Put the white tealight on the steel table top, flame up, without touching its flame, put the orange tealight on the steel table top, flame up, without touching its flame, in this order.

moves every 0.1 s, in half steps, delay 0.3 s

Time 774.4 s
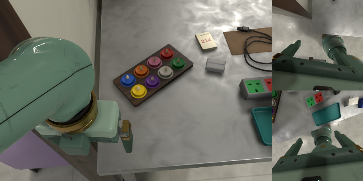C557 R573586304501600500600499492110e644540293 L473599286500600499600500493110e453518220

hold
Le483518499
Le457548498
Le442570500
R499498498 Le443576506
L502498499e449578512
Le455578515
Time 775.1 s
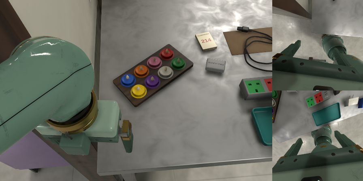C557 R573586304500600500600499492110e644540293 L473599286500600500600500493110e445527220

Le463574520
Le472564519
hold
hold
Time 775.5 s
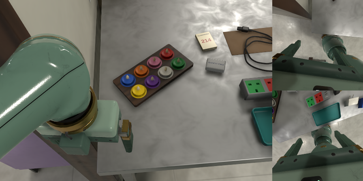C557 R573586304500600500600500492110e644540293 L473599286500600500600500493110e437540222

hold
hold
hold
R501498497 L500500500
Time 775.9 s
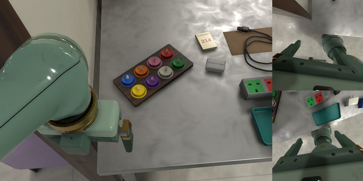C557 R573586304501600500600499492110e644540293 L473599286500600500600500493110e434548225

R501492497e500484493 Le496502505
R501484497e501470486 L500500500500502500500e494500506
R501476497e500464484 Le493494504
R501472497e500462484 L501502497e491492505
R500466500e499456482 L502500499e491488505
R500464500e499454482 Le492486507
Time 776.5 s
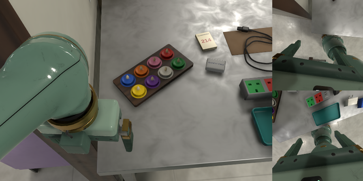C557 R573584304501600500600499492110e644537291 L473599286500600499600500493110e433548225

R499462498e497454483 Le491484505
R500460500e497452483 Le493482504
R502460499e497452483 L500498500e493482504
R502460499e497454483 Le495480503
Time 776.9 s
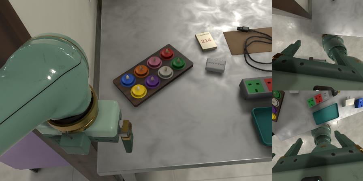C557 R573577304501600500600499492110e643528287 L473600286500600499600500492110e431546226

R500462500e498456485 L502498499e497480502
R500466500e496460486 L502496499e497482502
R500472500e497466488 Le497484502
R500476500e498474492 Le498488501
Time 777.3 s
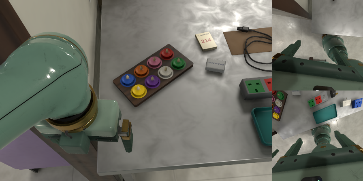C557 R573567304501600500600499492110e642515283 L473600286500600499600500493110e430541228

R501482502e499480494 L500498500
R501490502e499484494 L500496500
Re501494497
hold
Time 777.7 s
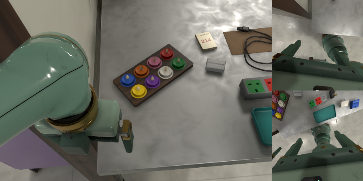C557 R573561304501600500600499492110e641509281 L473600286500600499600500492110e429538228

hold
L514498512501500502460
L529498525501500502460
L545502543501500502460
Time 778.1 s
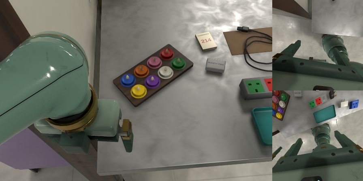C557 R573561304500600500600499492110e641508281 L473600286500600499600500493110e429538228

L559506556501500502489
L570514566502500503500
L577522570502502503500
L577534570504504502500
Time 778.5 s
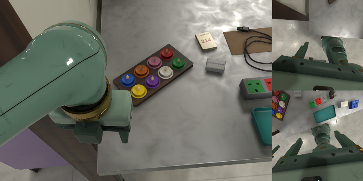C557 R573561304501600500600499492110e641508281 L479600291499600499600501493061e430549238

L573548571
L562558572504504500500
L550562575504506500500
L534560584505506497500
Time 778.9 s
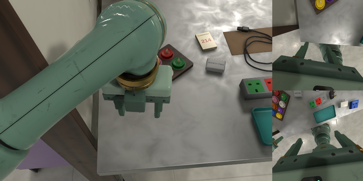C557 R573561304501600500600499492110e641508281 L495605305497600500600503491060e442568262

L524550595505506497500
L517534606505506497500e576540541
L512516609e579524546
L510506606e578506549
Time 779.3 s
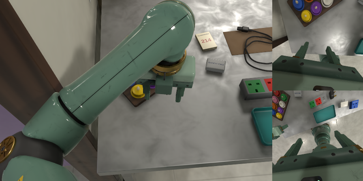C557 R573561304501600500600499492110e641508280 L507620324498600501599502488060e460583275

L508502600504500500500
L505506583
L502512562504500500500
L499516538
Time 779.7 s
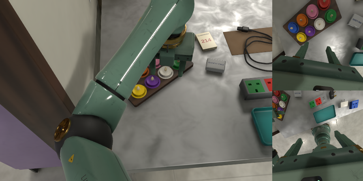C557 R573561304501600500600499492110e641508281 L511624344500600501599500485060e474586284

L497518518
L497512507
hold
hold
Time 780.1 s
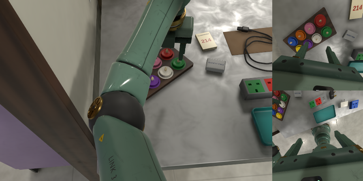C557 R573561304501600500600499492110e641508280 L513627357501600501599500485060e486583290

hold
hold
hold
hold
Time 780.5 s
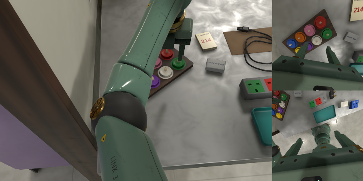C557 R573561304501600500600499492110e641508281 L512629358500600502599500485060e486584290

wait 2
L499508498500498500500
L498522497
L497536495502498499500
L497546495502496499500
L498546497
L501540497
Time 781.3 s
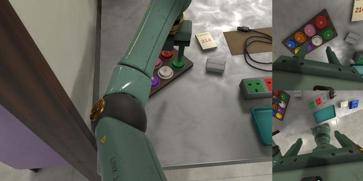C557 R573561304501600500600499492110e641508281 L512631358500600502599500486060e486585290

L499530498
L499522498
L500516500
L502510499
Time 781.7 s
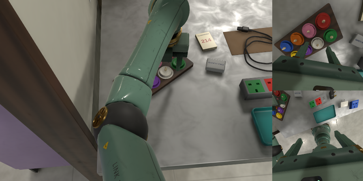C557 R573561304501600500600499492110e641508281 L512641357501600503599500488060e487588288

L502504499
hold
hold
L500498500500500500466
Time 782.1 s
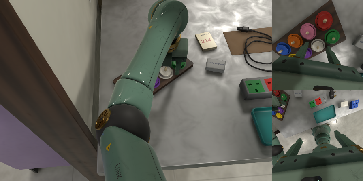C557 R573561304501600500600499492110e641508280 L511645357501600503599500488060e487589287

hold
hold
hold
hold
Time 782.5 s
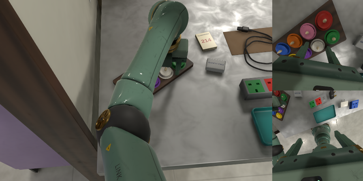C557 R573561304501600500600499492110e641508280 L511645357501600503599500488045e487589287

hold
L501490497
L501476497
L501458497
L504444491
L524444467
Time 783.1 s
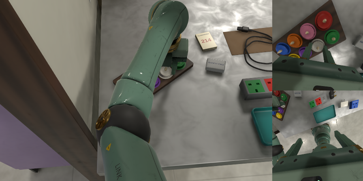C557 R573561304501600500600499492110e641508281 L512645357501600503599500488036e487589287

L545458443
L557488428
L557516428
L544540446
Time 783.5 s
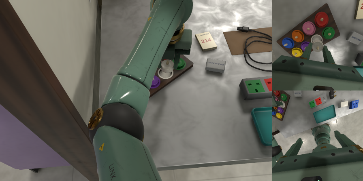C557 R573561304501600500600499492110e641508281 L514634354501600504599500488036e484588287

L525552468497500499500
L512544486
L504528495
L502514499
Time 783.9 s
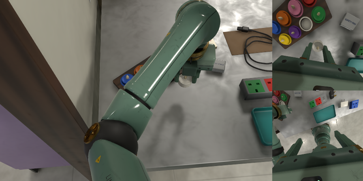C557 R573561304500600500600499492110e641508281 L524636341500600504599501488036e482594282

hold
hold
hold
L499506498
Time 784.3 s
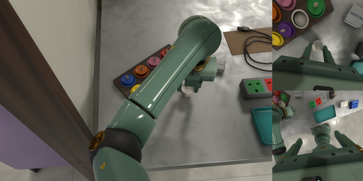C557 R573561304501600500600499492110e641508281 L526643339500600503599500488036e483597280

L500512500
L500514500
L500514500
L500510500
L502504499
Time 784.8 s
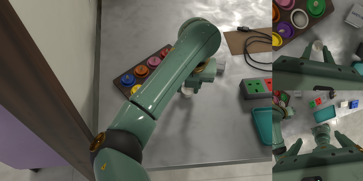C557 R573561304501600500600499492110e641508280 L526644339500600503599500488036e483597279

L501504497
hold
hold
L501504497499500498524
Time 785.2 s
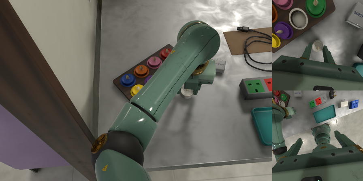C557 R573561304501600500600499492110e641508280 L526646339500600503599500488036e484598279

hold
L500502500500500500500
hold
hold
hold
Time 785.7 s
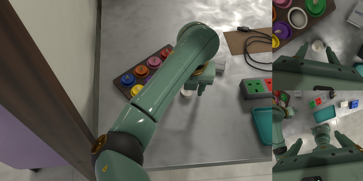C557 R573561304501600500600499492110e641508281 L526647339501600503599499488060e484598279

L499484498
L499464498e499492505
L496438500
L488420503
L458426520498500501500
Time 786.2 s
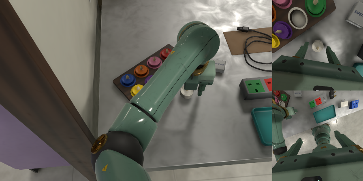C557 R573561304501600500600499492110e641508281 L526646339501600503599500488060e483598279

L430444539
L411468551
L406488554
L409500554e500484512
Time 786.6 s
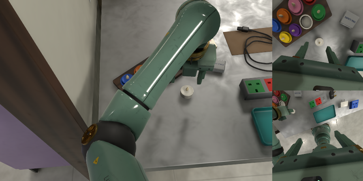C557 R573561304500600500600499492110e641508280 L522631341500600503599500488060e480592282

L416506550
L437520535499500503500
L457528526
L478528513
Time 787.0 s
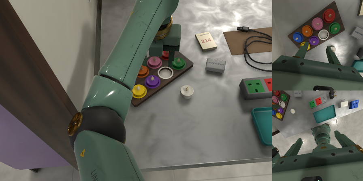C557 R573561304501600500600499492110e641508281 L502628353501600502599499488060e477586285

L491520505
L498512501
L500504500
hold
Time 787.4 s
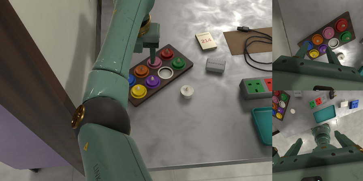C557 R573561304501600500600499492110e641508281 L493633359501600500599499488060e479583288

hold
hold
L503510501
L503522501
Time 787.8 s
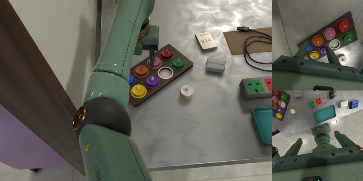C557 R573561304501600500600499492110e641508280 L492635359500600501599500488060e479584287

L503532501
L501536502
L500532500
L500524500
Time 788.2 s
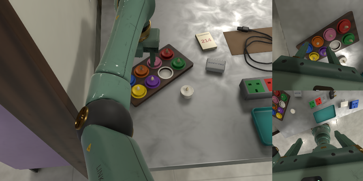C557 R573561304501600500600499492110e641508280 L493639359500600501599500488060e481585287

L500516500
L500510500
hold
hold
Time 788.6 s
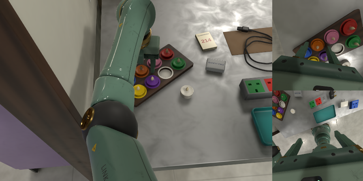C557 R573561304501600500600499492110e641508280 L493645359500600500599500488060e482586287

hold
L499498498500498500466
hold
hold
hold
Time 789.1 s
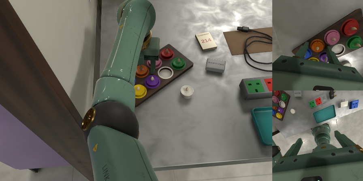C557 R573561304501600500600499492110e641508281 L493646359500600501599500488060e483586287

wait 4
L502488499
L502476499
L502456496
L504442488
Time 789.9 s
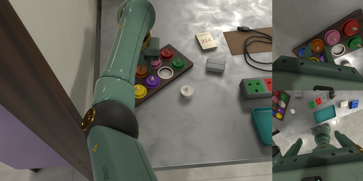C557 R573561304501600500600499492110e641508281 L493646359500600501599500489036e482586287

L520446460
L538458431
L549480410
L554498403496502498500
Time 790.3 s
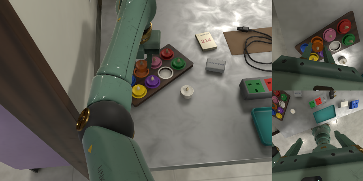C557 R573561304501600500600499492110e641508281 L493637358500600501599500489037e480585287

L554512403
L549522410
L538540435
L522552463
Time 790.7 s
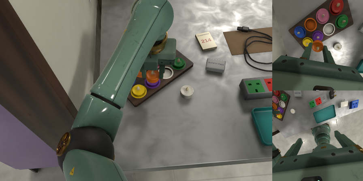C557 R573561304500600500600499492110e641508281 L502631342500600503599500489036e471592278

L511546484
L504530495
L501514497
hold
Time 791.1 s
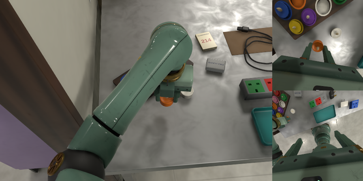C557 R573561304500600500600499492110e641508281 L510640328500600501599500488036e468598270

hold
hold
hold
hold
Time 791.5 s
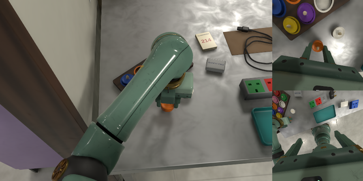C557 R573561304501600500600499492110e641508280 L510643327500600501599500488036e468599269

L503498501
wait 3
L499506498
L500514500e509512495
L500516500e510512494
L500514500e507508496
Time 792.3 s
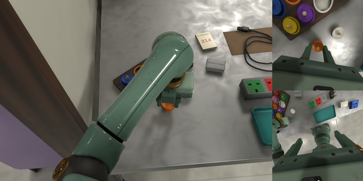C557 R573561304501600500600499492110e641508280 L511643328500600501599500488036e469599269

L500508500
L500504500
hold
hold
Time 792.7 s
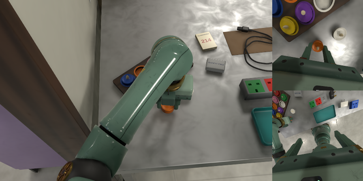C557 R573561304501600500600499492110e641508280 L510646328500600501599500489036e470601268

L500504500500500500524
hold
hold
hold
L501498497
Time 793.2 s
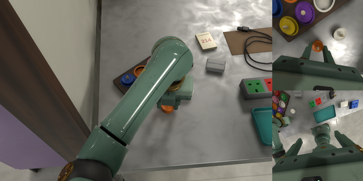C557 R573561304501600500600499492110e641508281 L510646328500600501599500489042e470601268

hold
hold
hold
L499488498
